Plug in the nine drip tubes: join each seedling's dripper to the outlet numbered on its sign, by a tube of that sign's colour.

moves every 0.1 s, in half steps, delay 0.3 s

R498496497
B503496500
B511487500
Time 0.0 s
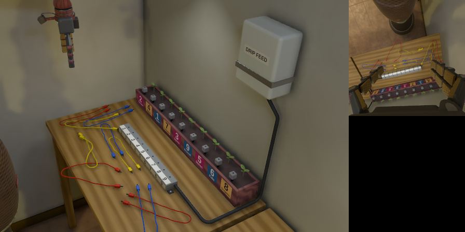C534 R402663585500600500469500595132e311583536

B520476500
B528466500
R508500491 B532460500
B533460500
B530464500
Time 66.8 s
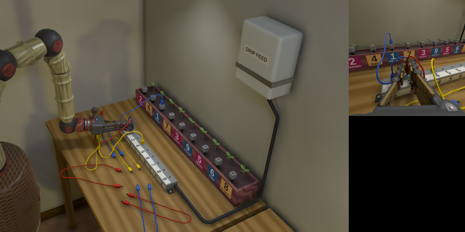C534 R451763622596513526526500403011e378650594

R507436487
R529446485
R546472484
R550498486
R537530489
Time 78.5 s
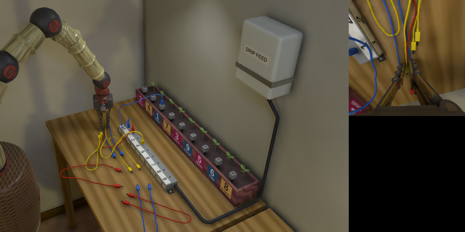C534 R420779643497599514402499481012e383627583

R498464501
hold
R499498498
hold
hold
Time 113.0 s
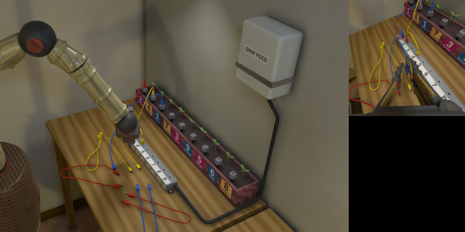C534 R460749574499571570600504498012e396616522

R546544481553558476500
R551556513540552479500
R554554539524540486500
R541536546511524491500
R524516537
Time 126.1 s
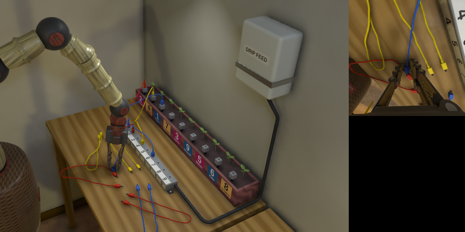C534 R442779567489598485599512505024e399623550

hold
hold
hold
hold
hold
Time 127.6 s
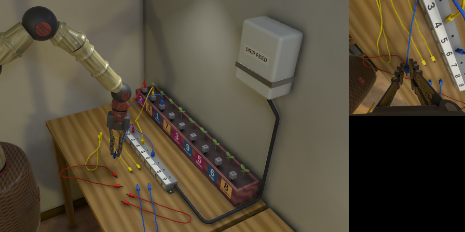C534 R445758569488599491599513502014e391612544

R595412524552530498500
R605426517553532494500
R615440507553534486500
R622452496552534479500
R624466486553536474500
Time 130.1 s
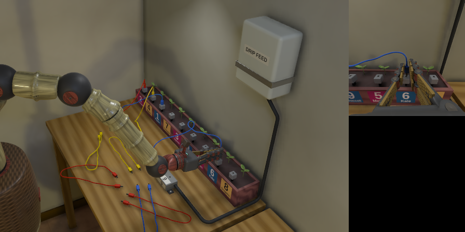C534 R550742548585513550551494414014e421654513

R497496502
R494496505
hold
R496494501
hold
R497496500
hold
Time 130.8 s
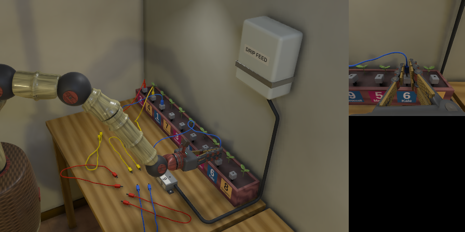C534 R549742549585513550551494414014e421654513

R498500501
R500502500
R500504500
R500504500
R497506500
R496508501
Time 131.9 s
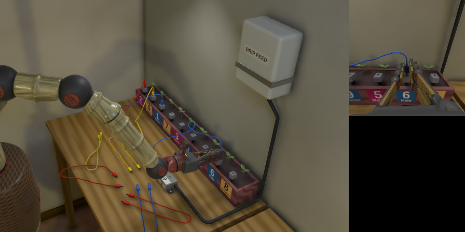C534 R550744548585512551551494414014e422657513

R497516502
R496508501
R496508501
R496514501
hold
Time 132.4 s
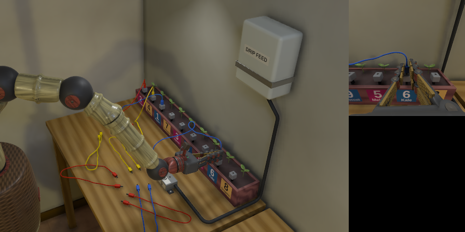C534 R550746549585512551552495414013e423658513

hold
R496516501
R497518500
hold
hold
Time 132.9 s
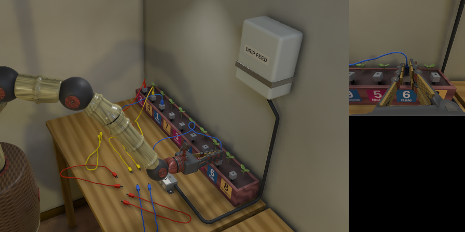C534 R550746549585511551552495414013e423659513

R494508499502500496500
R492500496507500489500
R493498498
R494498499500502497500
hold
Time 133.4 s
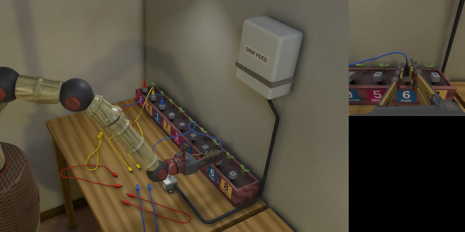C534 R550746549586508551552495415013e423660513

R497498500500500500500
R497496500
hold
hold
hold
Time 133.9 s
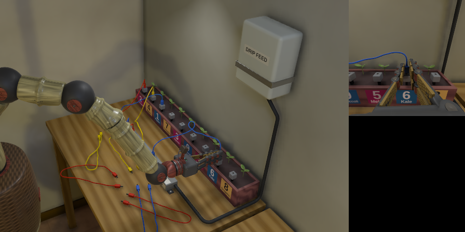C534 R550746548586505551551495414013e423662513

R497498500500500500510
R497498500500500500509
hold
hold
hold
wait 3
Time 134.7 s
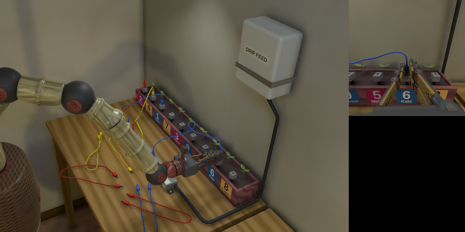C534 R549746548586505551551495414018e423662513

hold
hold
R498494501498496501500
R502490503499478508500
R507486502498460517500
R508490494498452514500
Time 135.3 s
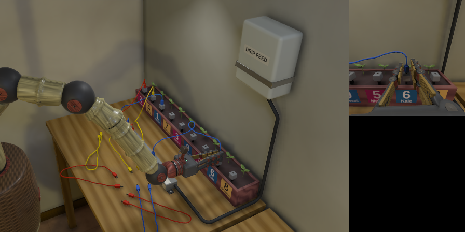C534 R550746548586505551552495414022e423662513

R504496492499452506478
R498502494498470501500
hold
R492494503500498500500
hold
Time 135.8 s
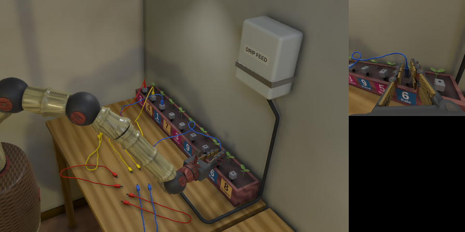C534 R552745548562513578578499438022e429666503

hold
hold
hold
hold
hold
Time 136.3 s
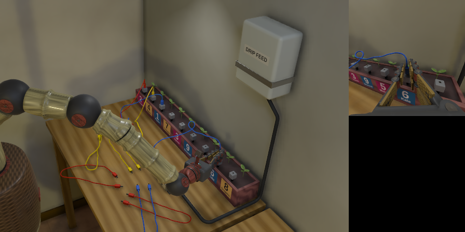C534 R551745548560513579579499439013e430668502

hold
hold
R497506500496500501500
R498514501494500502500
R497522500
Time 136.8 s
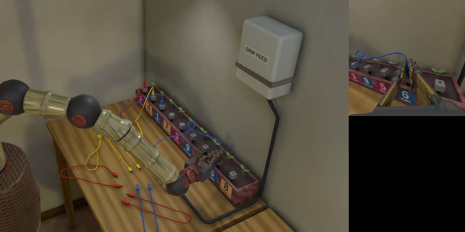C534 R551745548560513579580500439012e430668502

R497528500
R497534500
R497536500
R498532501
R498530501
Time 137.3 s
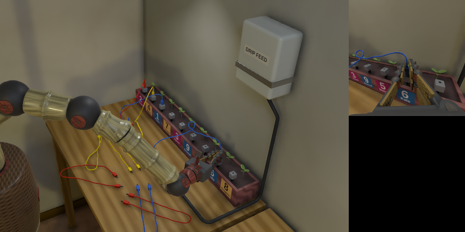C534 R551745548560513579580498440011e431669502

hold
hold
R498518501
R498508501
R498500501
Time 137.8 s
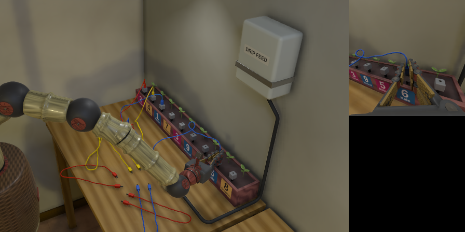C534 R551746548560512579580498440011e431671502

R497494500
hold
R497494500
hold
hold
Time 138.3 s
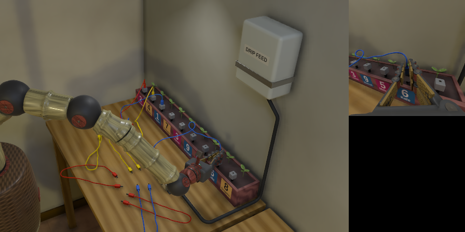C534 R551746548560515579580499440011e430669502

R497496500
R497498500498500501512
hold
hold
hold
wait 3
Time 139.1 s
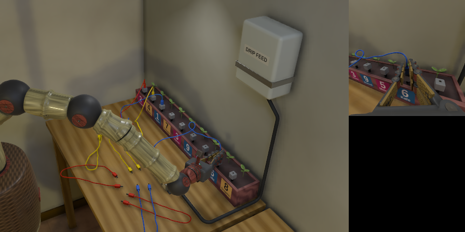C534 R551746548560515579580499440013e430668502

hold
R496494501
R491494495
R485492484
R466486460
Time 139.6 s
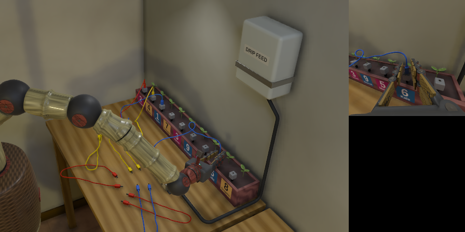C534 R551747548560516579580499440024e430667502

R450474440499500498500
R443438438492494499500
R440408453480486500513
R423406492460476501500
R402426531446468502500
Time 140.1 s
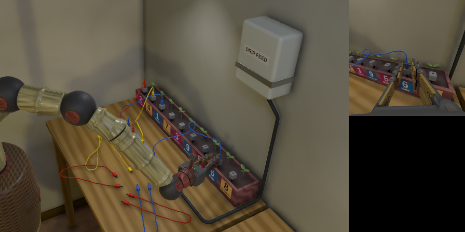C534 R543743538560516578580498440024e427662497

R392450557436462502500
R385474565430458504500
R384494566430458504500
R385504565428458503500
R387516566428458503500
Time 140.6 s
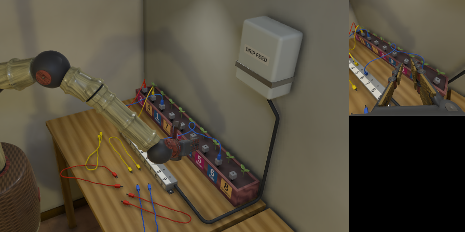C534 R519725542540552576592479466028e410630500

R389528567428458503500
R393546564430458504500
R397560560430458504500
R407576553434460504500
R417588547440466501500
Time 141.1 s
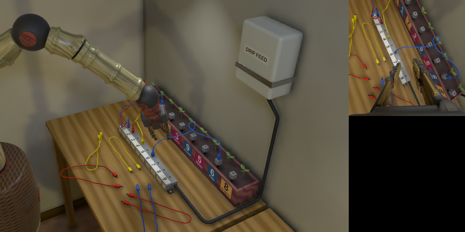C534 R490731559515591538596476518037e394610519

R433596535456476502500
R445594523473484501500
R463572508488492501500
R478542502
R489518499
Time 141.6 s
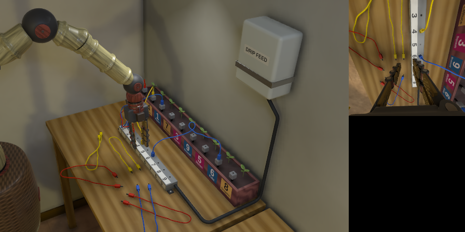C534 R468754572508599491586498551037e392614542

hold
hold
hold
hold
hold
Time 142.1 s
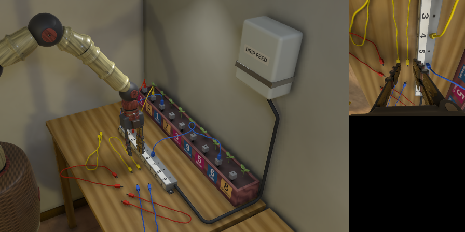C534 R464763573508599488585500553037e395619547

R501496494
hold
hold
R500496497
hold
hold
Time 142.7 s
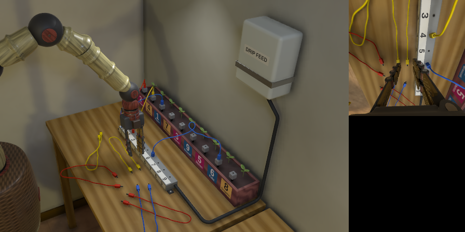C534 R465763573508599488585500553037e395619547

R499522496500502500486
R501548494502504499500
R502570493502506499500
R503572495
R501552494500502500500
R499524496
R499504498
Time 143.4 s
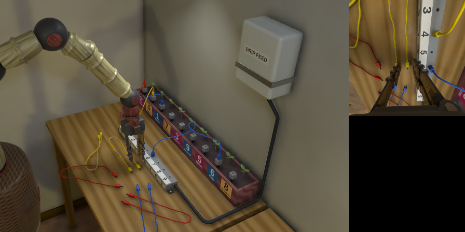C534 R466772572508599488586499551032e399625549

hold
R498502497
R498502497500500500477
hold
hold
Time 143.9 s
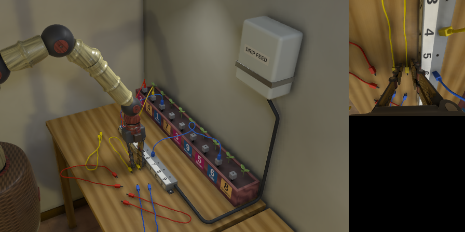C534 R466780572508599488587499550023e402630550

hold
hold
hold
hold
hold
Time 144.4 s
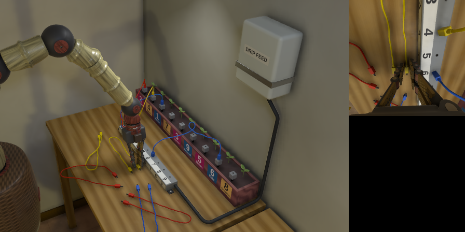C534 R467780572508599489587499550013e402630550

R495500497
hold
hold
R495494497
R496484495
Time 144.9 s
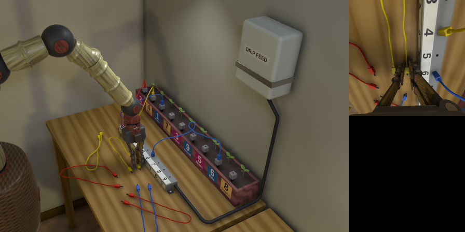C534 R466780572508599488587499550011e402630550

R502456493507506505500
R506430488516512508500
R508428478535524516500
R509440473551536523500
R515452470561540523500
R519458470566540519500
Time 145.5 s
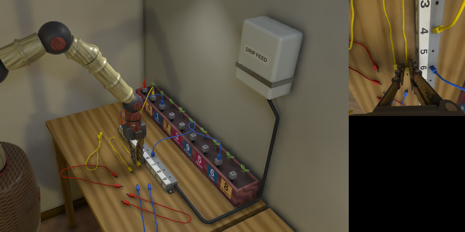C534 R467772571505600493589499546011e400624546

R517466466568540512500
R516474465569540507500
R517478464567542501500
R521484466565544495500
R524492469564546491500
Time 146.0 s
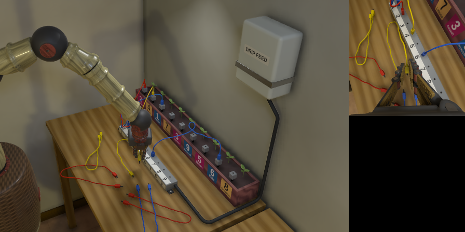C534 R470761563495589546599499513011e404622522

R525500473560548486500
R526510487556552481500
R529518505552554479500
R536522530541552481500
R541520546528544483500
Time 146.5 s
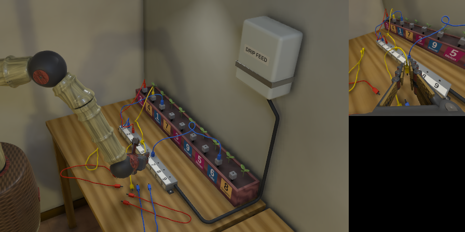C534 R476758555525548584596498472011e407634503

R536514546515526490500
R523510533
R512504516502502499500
R504502505
R500500500
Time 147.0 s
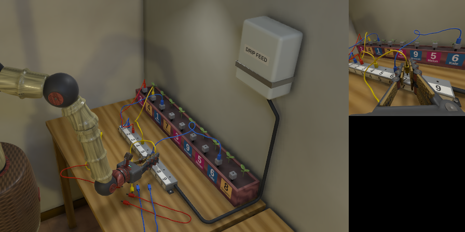C534 R486763562562514577578499438011e413654509

hold
hold
hold
hold
hold
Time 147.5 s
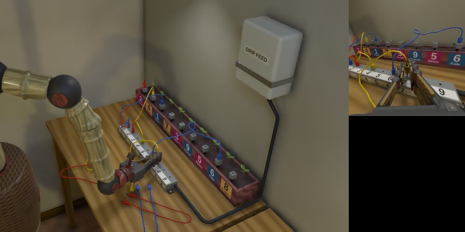C534 R488765564562513577578499437011e414656511

R497496502
R495498504
hold
R497496500
hold
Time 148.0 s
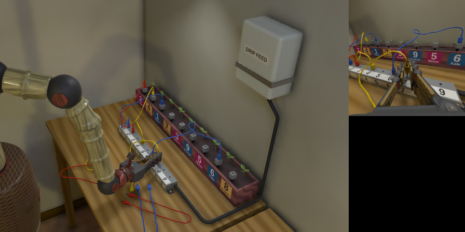C534 R488765564562513577578499437011e414656511

hold
R500500500500502500500
R500504500
R497506500
R497506500
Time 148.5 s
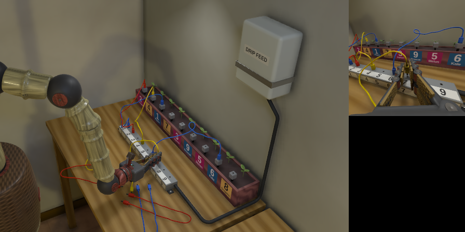C534 R488765565562513577578499437011e414656512

R499506498
R500506500
R500506500
R498508501
hold
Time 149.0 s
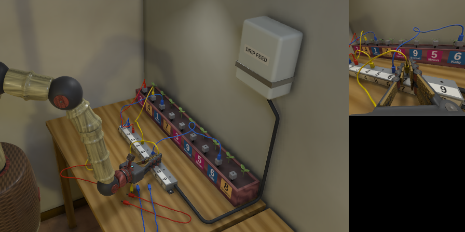C534 R488767565563513576577499436011e415658512

Re497512502
R498504501
hold
hold
R497508500
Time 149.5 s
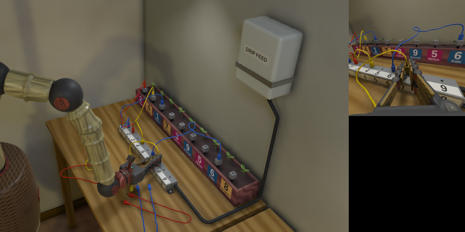C534 R488768565563513577577499437011e415659512

R497514500
R497520500
R498522501
R498524501
R498524501
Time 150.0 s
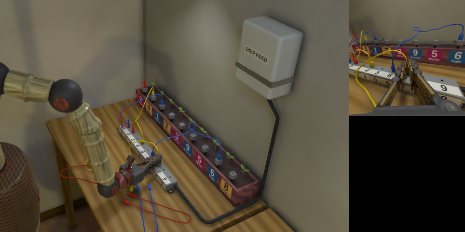C534 R488768564563512577577499437011e415660512

hold
hold
hold
hold
R498512501
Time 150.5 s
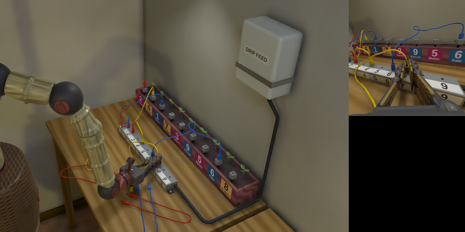C534 R488770564563511577578499437011e416663512

R498504501
R498498501
R497494500
R497492500
hold
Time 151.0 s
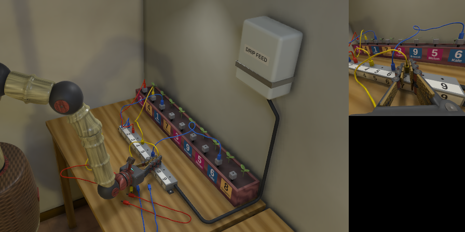C534 R488769564563512577577499437011e416662512

hold
R497494500
R497496500500500500512
hold
hold
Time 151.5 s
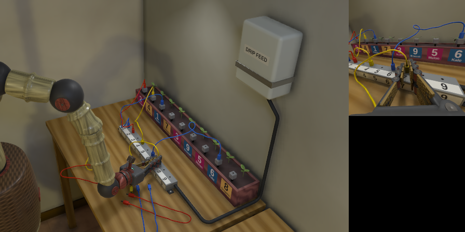C534 R488769565563514576577499436011e415660512

hold
hold
hold
R499498498
R495496494
R486494486
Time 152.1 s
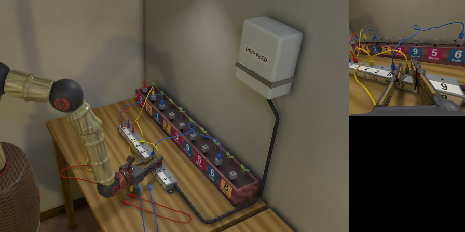C534 R488769565563514576577499436024e415660512

R466488463
R453480443498496501500
R456466441487482513500
R467454452473466524527
R481450466462458530500
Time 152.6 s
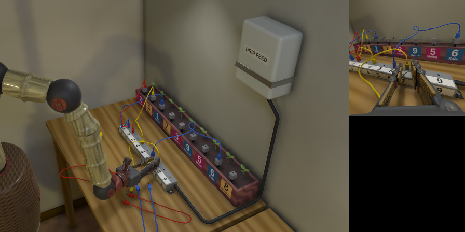C534 R483768559563514576577499437024e414658509

R490454480454456531500
R494456487445460530500
R494456487441464526500
R488462484439468523500
R484472482436470519500
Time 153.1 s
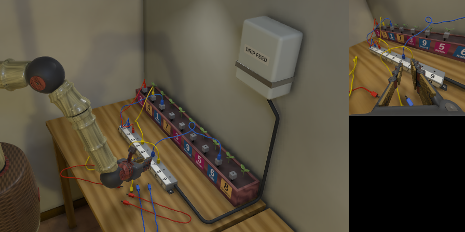C534 R476758549530550581593504463024e406635500

R481486482433474515500
R479498483431476509500
R478508485428476503500
R475516484429478497500
R474524483435480492500
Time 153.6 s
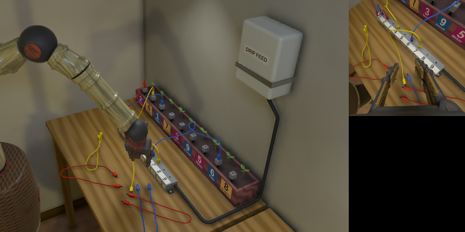C534 R472752544499590544598508485051e400616512

R474530480446482489500
R478530482467490493500
R485524484486496496500
R491514489
hold
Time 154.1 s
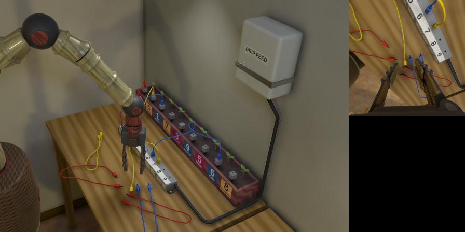C534 R465759540500599489600500500051e397613529

hold
R500496500
hold
hold
hold
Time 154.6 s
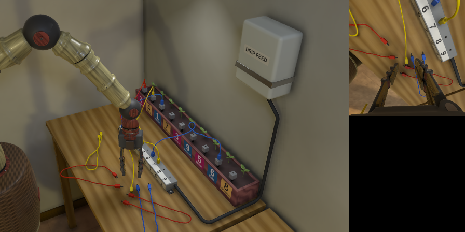C534 R464762538501599486600499500051e397614530

R500498497
hold
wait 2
R492508509500500500474
R487524523500498500500
R485548532
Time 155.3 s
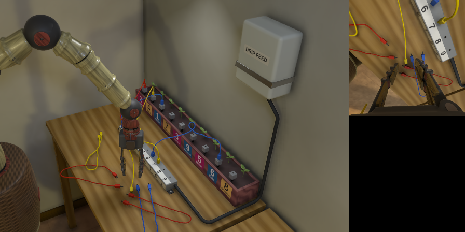C534 R465762538501599486600499500051e397614530

R485564532500496500500
R487560523
R493542508
R497522500
R496512495
